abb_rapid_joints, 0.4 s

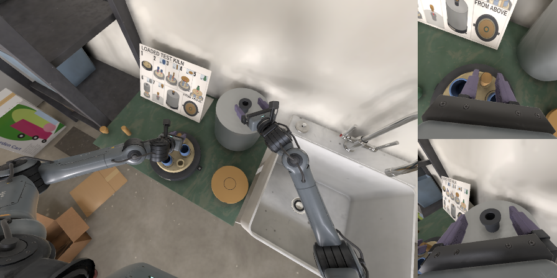R joints 29 19 -39 90 -19 -24 -143, 656 5 285, 74 60 -32, 63 -78 0, 94. L joints 19 58 -56 114 -12 -56 -95, 487 268 137, 66 3 -75, 5 -100 0, 38. Torso joints 550. Base. Head 20 66. Camera 216 20 860, 38 14 -91, 34 -94 0
T_ROB_R: MoveAbsJ [29.4,19.3,-39.2,90.0,-18.8,-24.1,-142.8], vmax, fine, tool0;
T_ROB_R: g_MoveTo 94.0;
T_ROB_L: MoveAbsJ [19.1,57.6,-55.7,114.4,-12.5,-55.8,-95.4], vmax, fine, tool0;
T_ROB_L: g_MoveTo 37.9;
Set_torso [550.4];
Set_base [0.0,0.0,0.0];
Set_head [19.9,66.0];

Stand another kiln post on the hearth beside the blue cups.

T_ROB_L: MoveAbsJ [14.4,70.3,-51.7,120.8,-15.1,-50.9,-87.1], vmax, fine, tool0;
T_ROB_L: g_MoveTo 44.9;
Set_base [0.0,0.1,0.0];
Set_head [19.8,66.0];
